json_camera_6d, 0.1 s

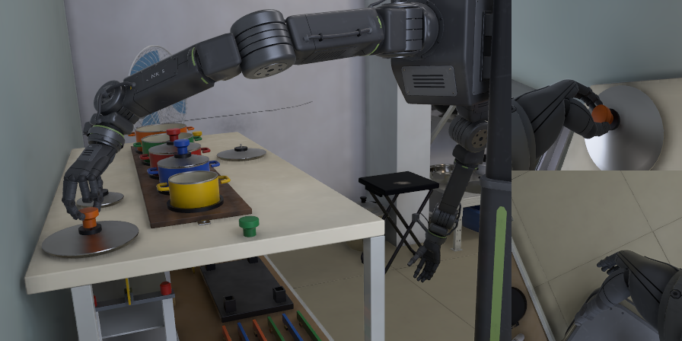R 509 321 1662, -66 74 -17, 44 55 71, 81, tips 13 -10 103, 18 89 104, 3 90 105, -11 90 102, -24 88 86. L -299 70 917, 6 97 23, 49 -23 84, 29, tips 14 -19 104, 20 -60 105, 5 -60 105, -8 -34 52, -18 -33 47. Base. Camera 1177, -6 -97 -24
{"right": {"position": [0.509, 0.321, 1.662], "rotation": [-0.612, -0.390, 0.688, 0.441, 0.554, 0.706], "gripper": 0.081, "thumb": [0.013, -0.010, 0.103], "index": [0.018, 0.089, 0.104], "middle": [0.003, 0.090, 0.105], "ring": [-0.011, 0.090, 0.102], "little": [-0.024, 0.088, 0.086]}, "left": {"position": [-0.299, 0.070, 0.917], "rotation": [-0.871, -0.061, 0.487, 0.487, -0.234, 0.842], "gripper": 0.029, "thumb": [0.014, -0.019, 0.104], "index": [0.020, -0.060, 0.105], "middle": [0.005, -0.060, 0.105], "ring": [-0.008, -0.034, 0.052], "little": [-0.018, -0.033, 0.047]}, "base": [0.000, 0.000, 0.000]}

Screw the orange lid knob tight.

{"right": {"position": [0.509, 0.321, 1.662], "rotation": [-0.612, -0.391, 0.688, 0.441, 0.553, 0.707], "gripper": 0.081, "thumb": [0.013, -0.010, 0.103], "index": [0.018, 0.089, 0.104], "middle": [0.003, 0.090, 0.105], "ring": [-0.011, 0.090, 0.102], "little": [-0.024, 0.088, 0.086]}, "left": {"position": [-0.300, 0.073, 0.917], "rotation": [-0.626, -0.144, 0.767, 0.778, -0.193, 0.598], "gripper": 0.014, "thumb": [0.014, -0.036, 0.100], "index": [0.019, -0.051, 0.103], "middle": [0.005, -0.054, 0.103], "ring": [-0.008, -0.034, 0.051], "little": [-0.017, -0.033, 0.046]}, "base": [0.000, 0.000, 0.000]}
